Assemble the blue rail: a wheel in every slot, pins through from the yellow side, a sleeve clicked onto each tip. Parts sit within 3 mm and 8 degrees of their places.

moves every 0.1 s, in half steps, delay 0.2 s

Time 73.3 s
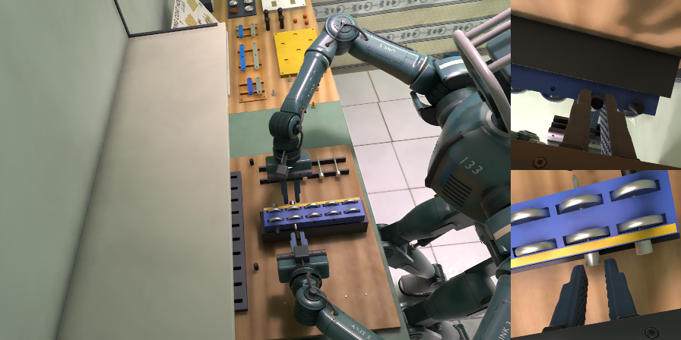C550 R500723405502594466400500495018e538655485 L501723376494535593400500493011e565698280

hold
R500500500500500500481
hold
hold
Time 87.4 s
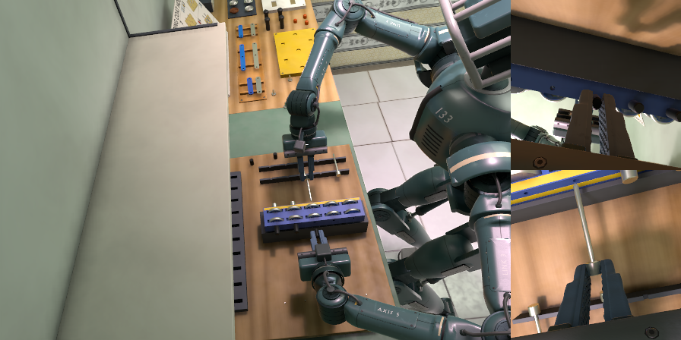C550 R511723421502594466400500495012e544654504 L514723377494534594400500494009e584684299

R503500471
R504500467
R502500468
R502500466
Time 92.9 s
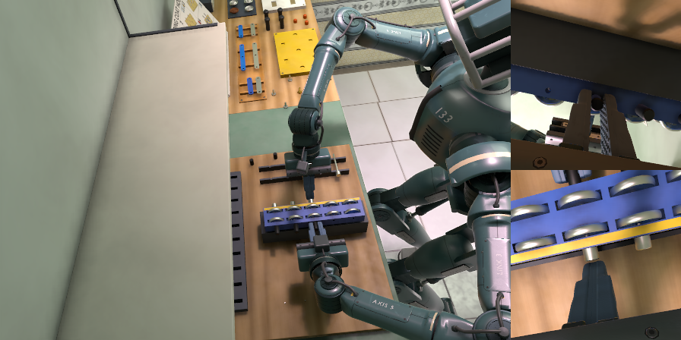C550 R512723406502594466400501495000e542655490 L513723383494533594400500494011e581685299

hold
hold
hold
R500498502
R499486510
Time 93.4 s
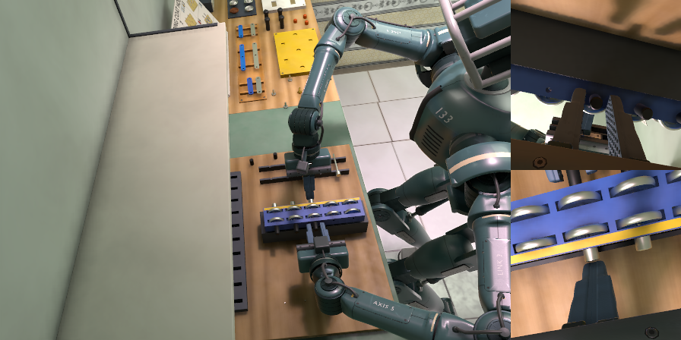C550 R512723406502594466400501495000e542655490 L513723382494533594400500494022e581685299

R501476524500498500528
R506474550502486502500
R512480573504468502500 L502500498
R518492585506440501500 L502496484
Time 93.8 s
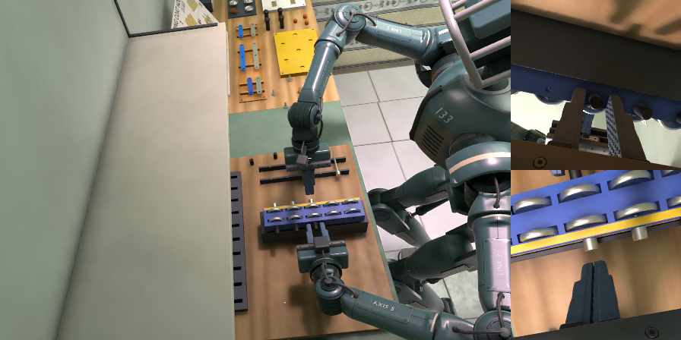C550 R512720409503594466400501494005e543653492 L513723382494533594400500494022e581685299

R520502584508416503500 L501488474500500500504
R519504574511406505500 L496466500
R518504566511404507500 L491444541496502500500
R515504561507402507500 L483440576486510500500
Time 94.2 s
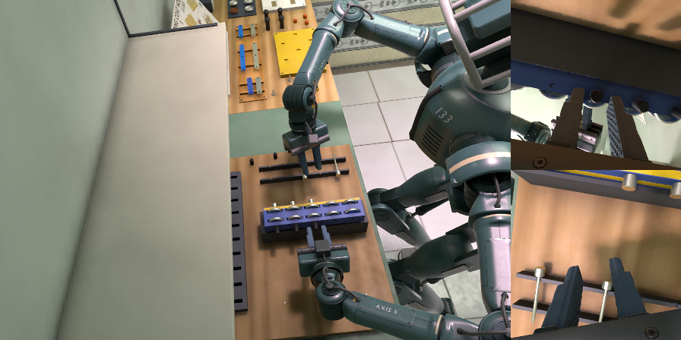C550 R516719428516596477418500442028e544656505 L513720379494533594400500494026e583685299

R515504557505402507500e497510506 L474456590472518501500e411490530
R512504551505402509500e503500512 L465482595458528503500e375478555
R514502551503402512500 L456502592444536506500
R514502551501402512500 L450524586433542512500
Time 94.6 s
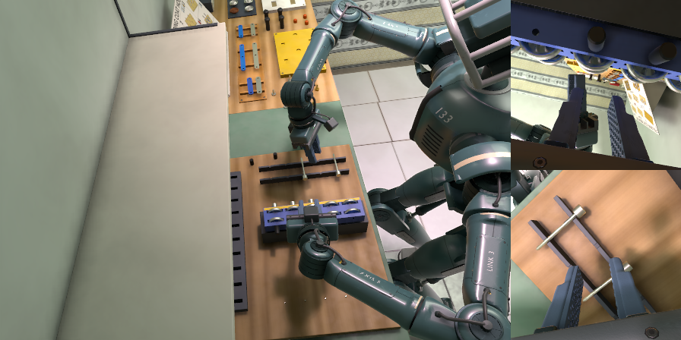C550 R519719438521597493467500406028e543658507 L509711394503546589400499503026e573684302

R514502551499402510500 L445536583426548519500
R514502549497404508500 L445544581425552527500e380434663
R516504551495402509500 L443544579424554535500e404436680
R518502554493402509500 L441540579429554545500e434450679
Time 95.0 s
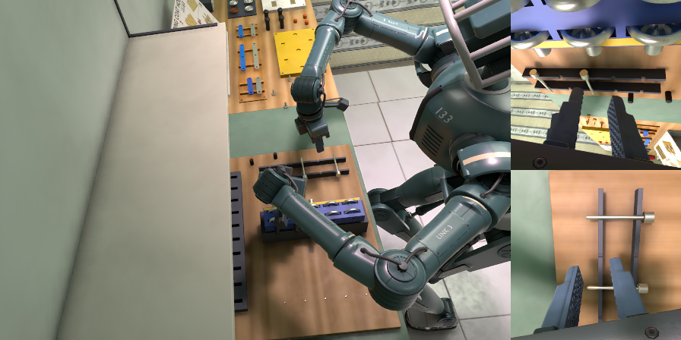C550 R522720449513599505536500407028e545659513 L498716412519582553406499535026e542675324

R521502558491402507500 L441538583433554550500e458464678
R522504566491402505500 L440536588441550551500e480474671
R523504574490406503500 L440530590453544550500
R523504578492422501500 L442526587466536540500
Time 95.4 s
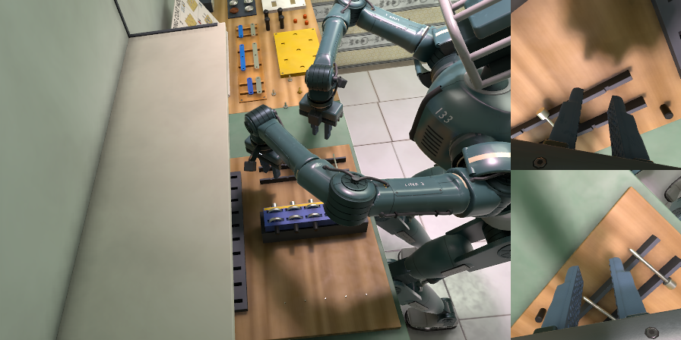C550 R526720460503600505588500452028e550661525 L485724429500600501427500568026e527664361

R525504576494440501500 L449520582479526529500
R519504558496464500500 L461516563490514515500
R513502539498484500500 L475512541497506506500
R504500518 L488508519
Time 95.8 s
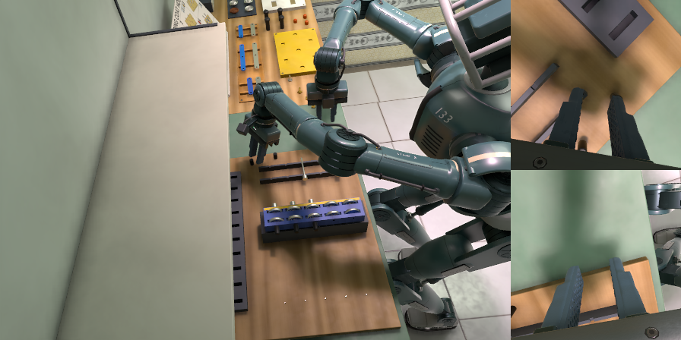C550 R531721477500600500600500504028e564667545 L473728447472594481444500583026e529666395

R501500506
hold
hold
L496510500
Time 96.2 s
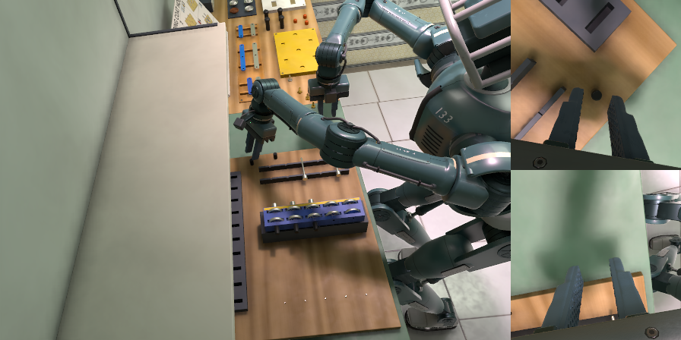C550 R532721480500600500600500506028e566668547 L472729450471594481445500583026e529668399

L494520499
L494530499
L496532500
L500530502500502502500
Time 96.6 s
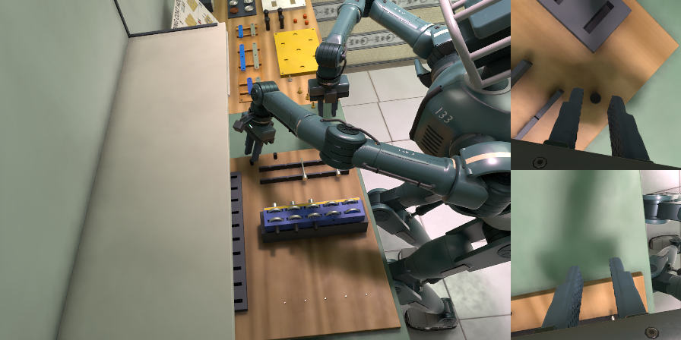C550 R532721480500600500600500506028e566668546 L471732450472594481445500583026e529670399

L500522500500502502482
L500512498500500500500
hold
hold
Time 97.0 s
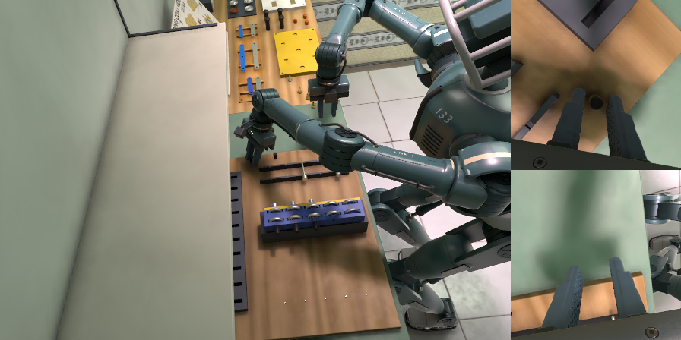C550 R532721480500600500600500505028e566668546 L470737450471594481445500584014e529673399

hold
hold
L500498500
L502484498
L507468491
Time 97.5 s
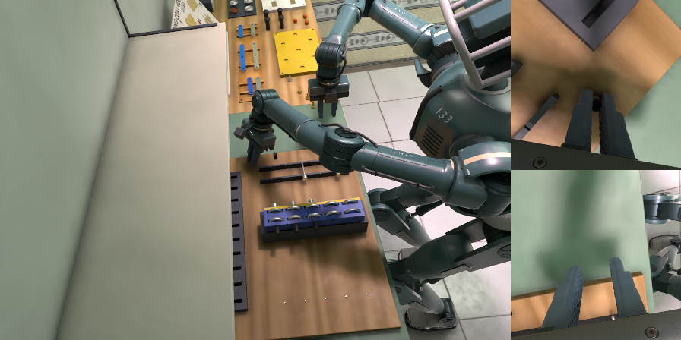C550 R532721480500600500600500505028e566668546 L471737450471594481445500584009e529673400

R501500492 L526464467503496494500
R502502484502500500500 L547468440509488487500
R501504472e479488478 L559474421517480476500
R502506464504500500500 L567476416528470465500
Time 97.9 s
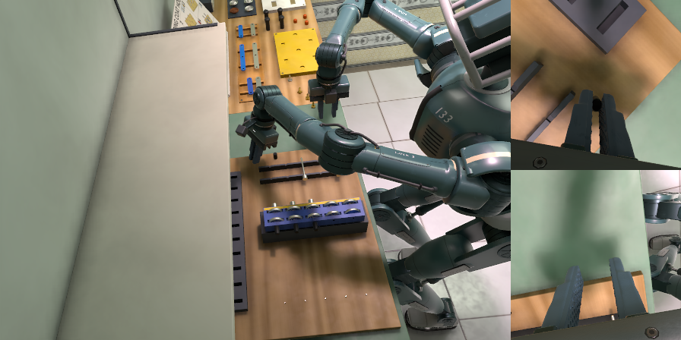C550 R532721479500600500600500506028e565668546 L474731445474595482444500583009e528668395

R502506451506500499500 L567476414537462457500
R503508443508500501500 L565472416547458454500
R505510437512500501500 L563466416555454453500e531524335
R505510437514500500500 L559460421561452457500e551532335
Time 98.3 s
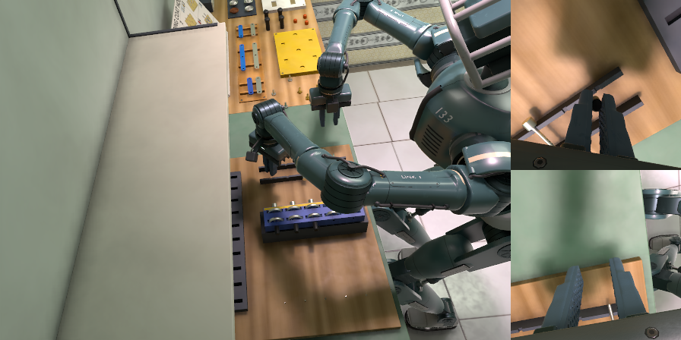C550 R533723470500600504600499505028e559666540 L488726428500600502427499568009e526664368

R505510435516500502500 L558454425566450460500
R505510435518498502500 L556452425569450466500
R505510435518498502500 L554452423569452474500
R505510437518500500500 L553460419568456480500
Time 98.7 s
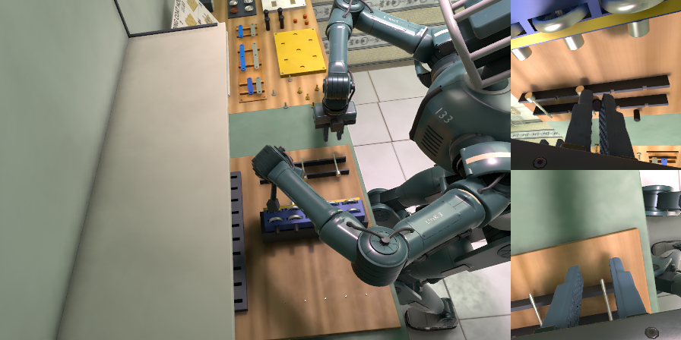C550 R533725457499599515600500506028e549663524 L500718412518586548408498538009e536671334

R505510437516500500500 L555476417561460487500
R505510437516500500500 L553494415553464492500
R505508439512500503500 L553514415542472497500
R503508443510500501500 L551532418532480500500
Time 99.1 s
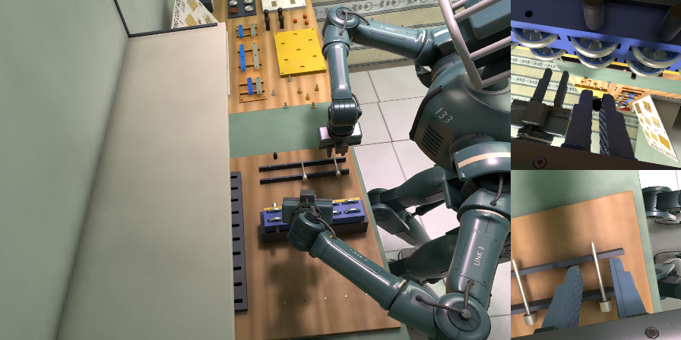C550 R534727442499596529600499506028e541662500 L513711394503549587400499504009e572683302

R502508451506500501500 L548546424518490500500
R502506462 L541548437508496499500
R501504472 L530540464
R500502482500500500500 L517528492
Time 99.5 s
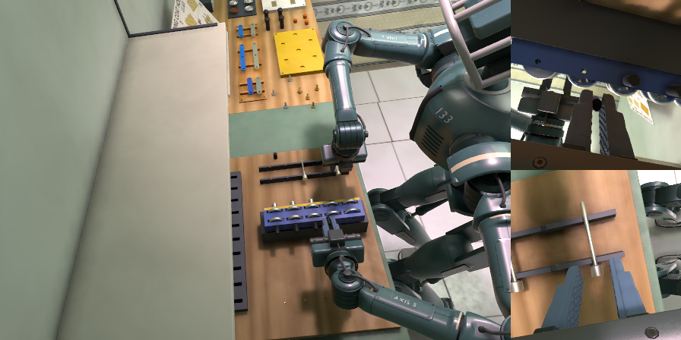C550 R535728433498594534600500506028e540663488 L522718379494535594400499494009e590683297

R499502492 L507516505
hold
hold
hold
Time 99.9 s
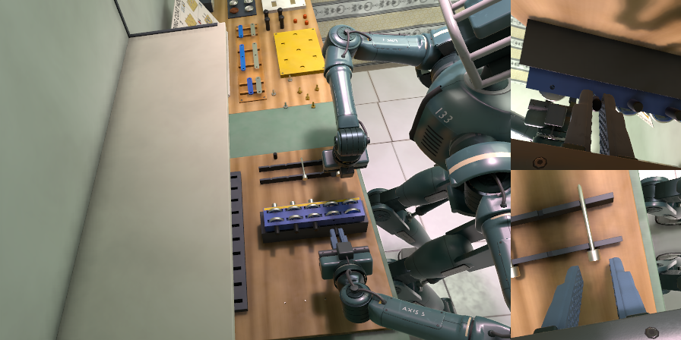C550 R535729429498594535600500506028e540663484 L525723377494534594400500494009e594682297

R500514504
R499528510
R498534514
R499530512500500500472
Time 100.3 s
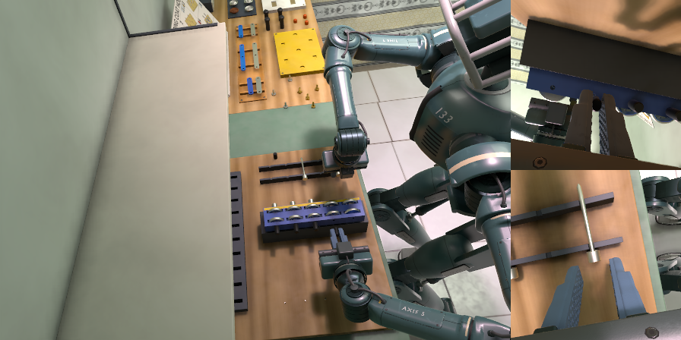C550 R535731430498594534600500506028e539664484 L525723377494535594400500494009e594682297

R501518506
R500508502
hold
hold
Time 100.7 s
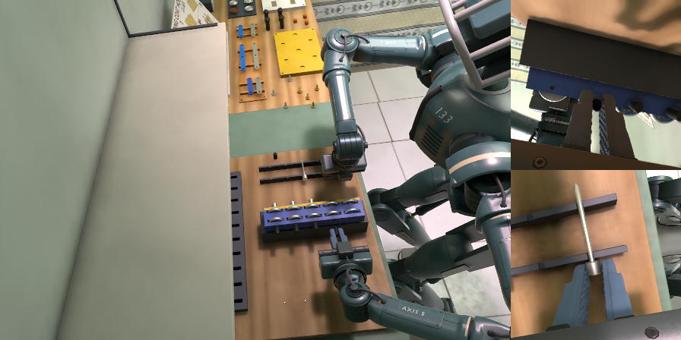C550 R534736432498594534600500506013e539667485 L525723377494535594400500494009e594682297

hold
R500498500
R500486500500504500500
R498470500500514500500
R494466499500540500500e504482500
R491472495500566500500e504486498
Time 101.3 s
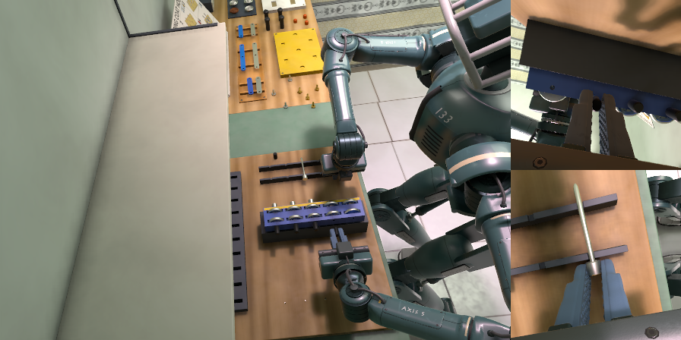C550 R535734432499594534600500504012e539665486 L525723377494535594400500494009e594682297

R487478493500586500500
R487484493500594500500
R485488494500598500500
R487490493500598500500
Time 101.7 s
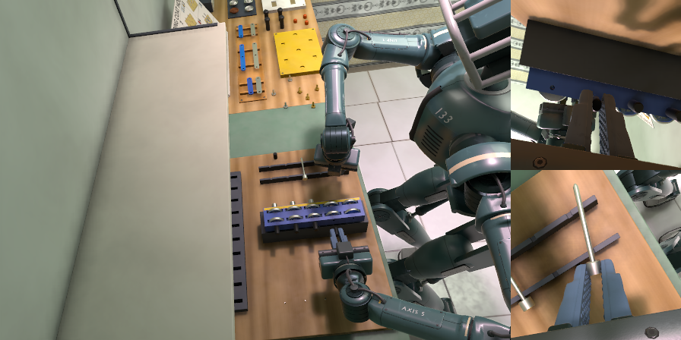C550 R533729431512594532593500463012e539664486 L525723377494535594400500494009e594682297

R487490493500598500500
R489490495500598500500
R489490495500596498500
R489490495500596498500e507484541
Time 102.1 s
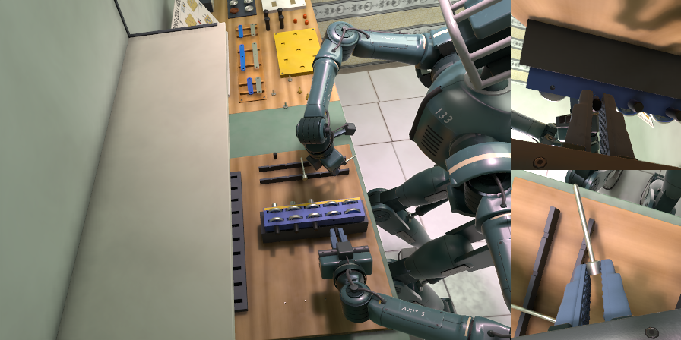C550 R530726429530594516547500411012e539664490 L525723377494535594400500494009e594682297

R489490493500598500500
R489488495502600500500
R491488495500598500500 L500500500
R489488493500598500500
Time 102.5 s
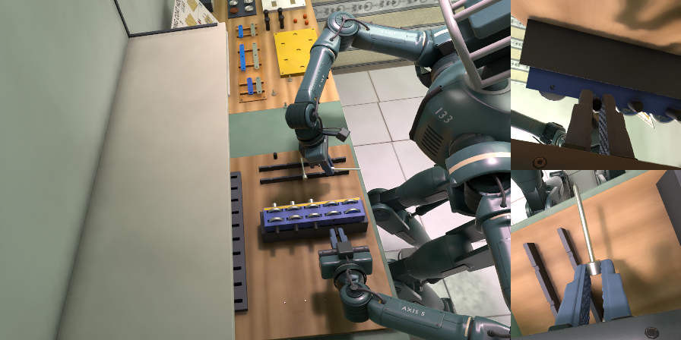C550 R528724428533594490470500405012e542660502 L525723377494535594400500494009e594682297

R489488491500598500500
R489488491500596498500
R487486489500590498500
R486490485500578500500
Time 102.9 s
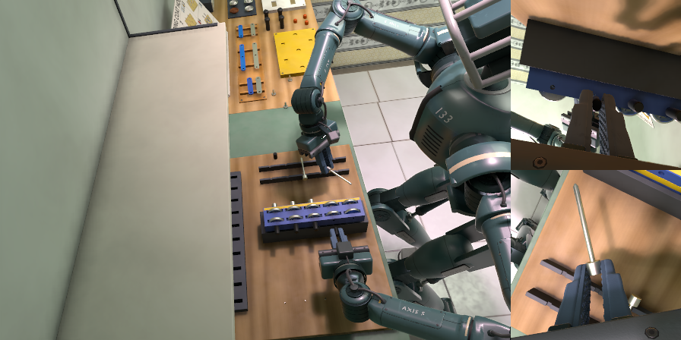C550 R526722427521594473420500440012e545655508 L525723377494535594400500494009e594682297

R490502483500552500500
R496512482500528500500
R499512488
R501506494500502500500
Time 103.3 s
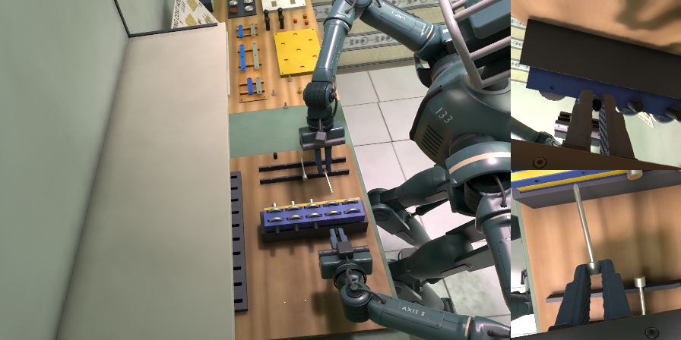C550 R523720424503594466400500490012e549646508 L525723377494535594400500494009e594682297

hold
R500500502
hold
hold
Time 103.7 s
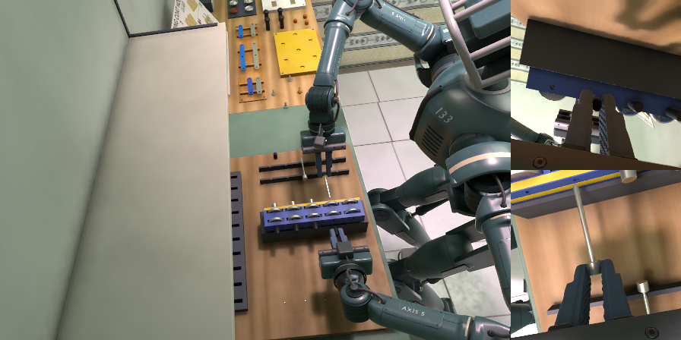C550 R523722423502594466400500495012e549645506 L525723377494535594400500494009e594682297

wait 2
R498498500
hold
R500500500
hold
R502504498 L500502502
R501508494 L500504504498500500500
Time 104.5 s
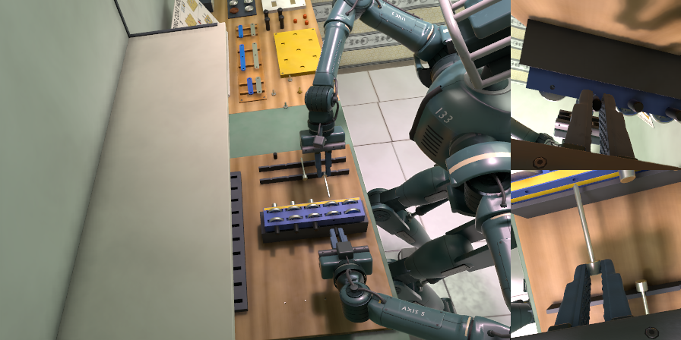C550 R523722423502594465400500495012e549645506 L525723377494535594400500494009e594682297

R501510488 L500504504
R500506484 L500502502
R501502478
R503500471500502500500
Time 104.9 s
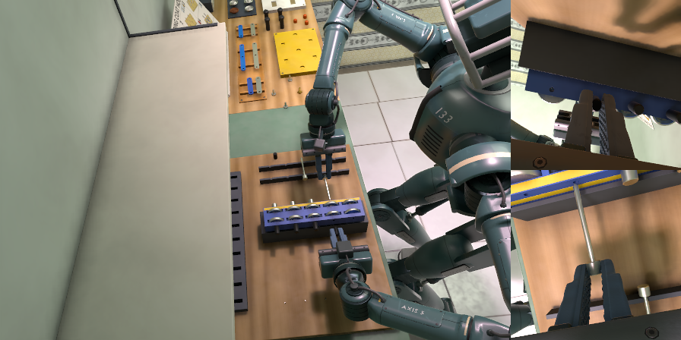C550 R523723421502594466400500495012e548646505 L525723378494535593400499494009e594682297

R502500468
R502500468
R502498468
R502498468
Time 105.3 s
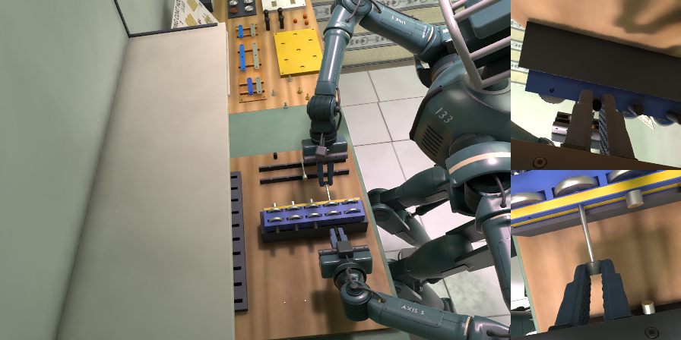C550 R524724414502594466400500495012e547646498 L525723378494535593400499494009e594682297

R502500468
R503500470
R503500470
R503500471
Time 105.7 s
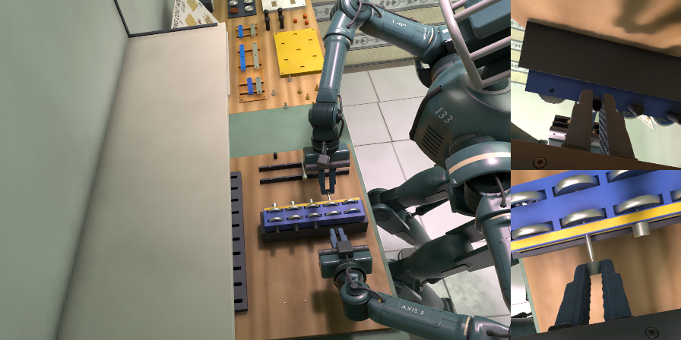C550 R524724408502594466400500495013e546646492 L525723378494535593400499494009e594682297

R501500478
hold
hold
hold
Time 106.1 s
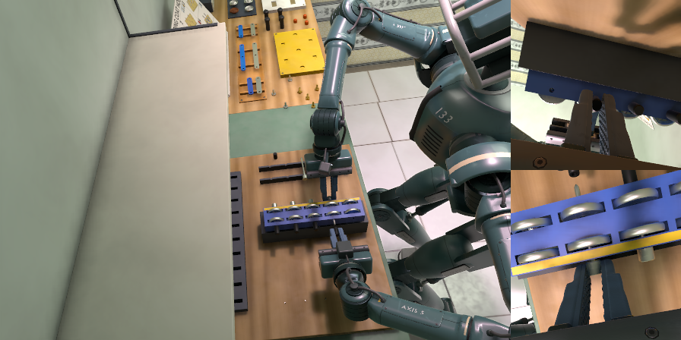C550 R524724403502594466400500495012e546647489 L525723378494535593400499494009e594682297

R500500500500500500510
R500500500500500500506
hold
hold
R500500504
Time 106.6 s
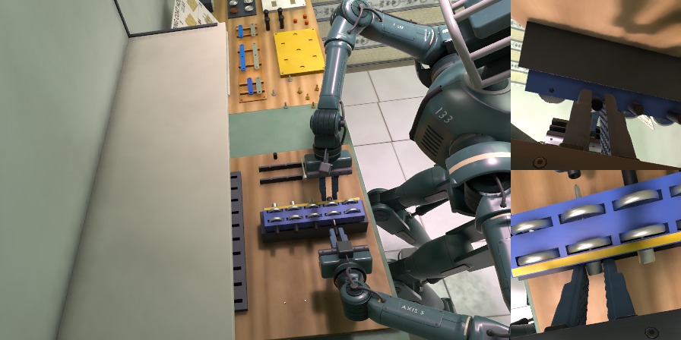C550 R524724403502594466400500495019e546647488 L525723378494535593400499494011e594682297

R499498510
R498498516
R498498516
R497500512
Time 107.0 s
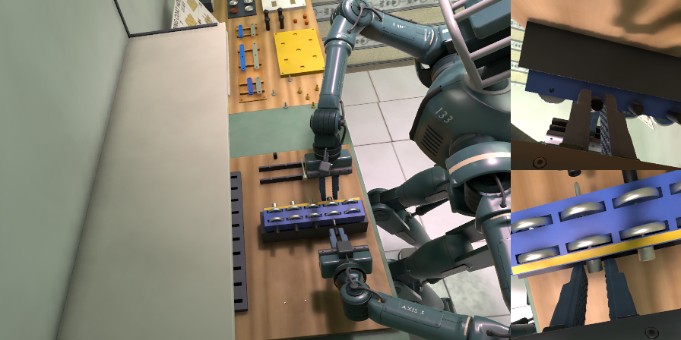C550 R524723404502594466400500495018e546647489 L525723378494535593400499494011e594682297

R499500506
hold
hold
R500500500500500500481
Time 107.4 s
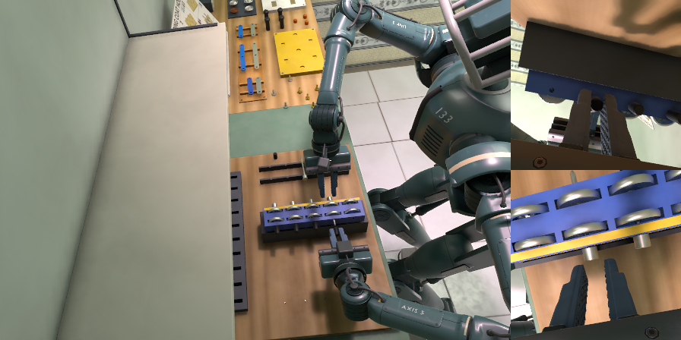C550 R524723407502594466400500495018e546646492 L525723378494535593400499494011e594682297

hold
hold
hold
hold
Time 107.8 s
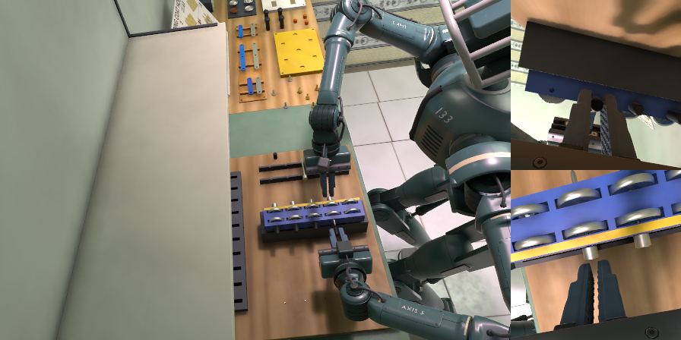C550 R524723407502594466400500495002e546646492 L525723378494535593400499494011e594682297

hold
R500500496 L498500504500500500490
R501500492 L499500510
R501500492 L500500514
L500500516
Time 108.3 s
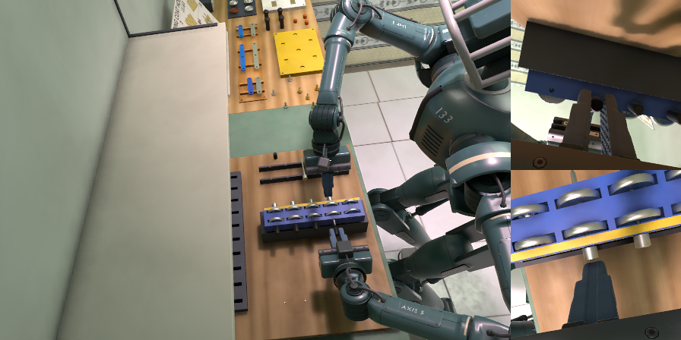C550 R524723407502594466400500495000e546646491 L525723378494535593400499494011e593682297

L500500516
L500500516
R502500496 L500500514
R501498492496498500500 L500500514
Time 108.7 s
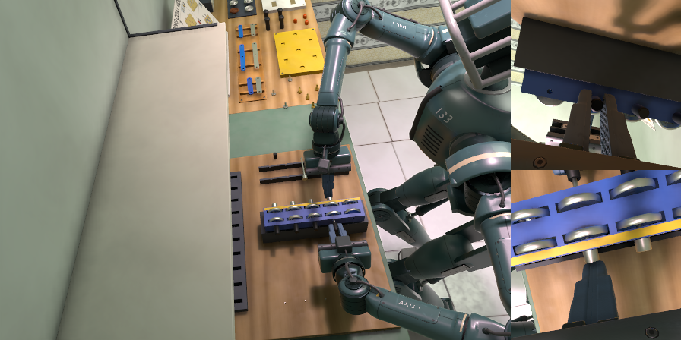C550 R524723406502594466400500495000e546646491 L525723381495535593400499494011e592683297

R502498486 L502500514
R504496479494500499500 L502500520502502500500
R505496475492500499500 L505500524
R507496471490498499500 L505500528
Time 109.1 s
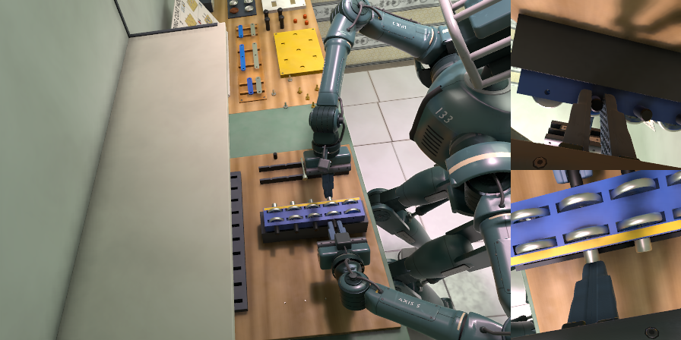C550 R524723406502594466400500495000e546647491 L525723383494536593400499494011e591683297

R506496469488498501500 L505500530504504500500
R506494469
hold
hold
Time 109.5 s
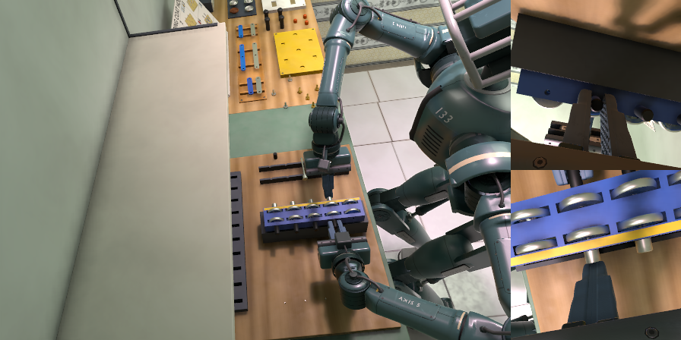C550 R524724406502594466400501495000e546647491 L525723383494536593400499494011e591683297

hold
R504496479494500499500 L504500518502502500500
R501498490496500498500 L503500508500500500500
R500500498498500500500 L500500500
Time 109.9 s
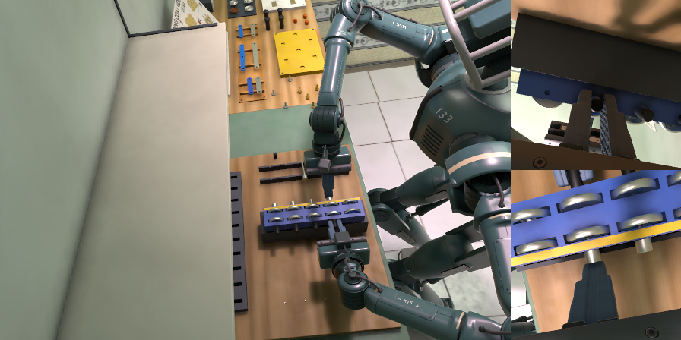C550 R524723406502594466400500495000e546646491 L525723383494536593400499494011e591683297

R500502502498500500500 L500500496
R500500504 L499500494
R498500504500500500500
hold
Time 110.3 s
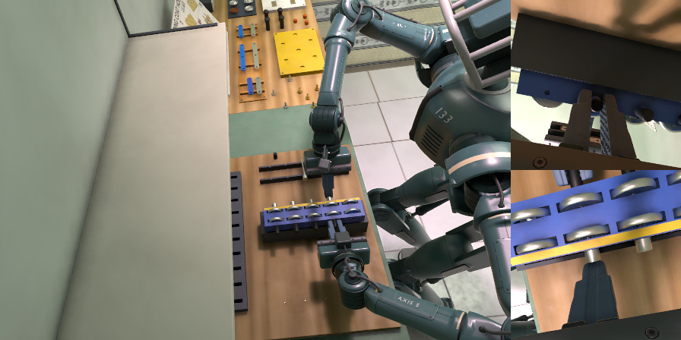C550 R524723406502594466400501495000e546646491 L525723383494536593400499494011e591683297

R500500498
L499500494500498500511
hold
hold
